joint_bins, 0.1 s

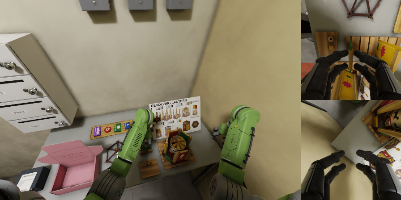R joints 29 -16 76 59 122 145 32, 461 -410 224, 12 -6 -99, 49 87 0, 26, tips 18 -21 147, 18 21 147, -18 20 146, -18 -21 146. L joints -22 -12 67 54 126 140 -18, 474 40 151, 0 0 -100, 97 25 0, 12, tips 19 14 146, 18 -14 147, -18 -15 146, -18 15 146. Torso joints 835. Base. Camera 117 0 839, 74 2 -67, 2 -100 0

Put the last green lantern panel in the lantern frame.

128 128 128 128 128 128 128 52 128 128 128 128 128 128 128 128 128 128 128 128 128 128 128 128 128 128 128 8 128 127 128 128 129 128 128 129 128 128 127 128 128 128 128 128
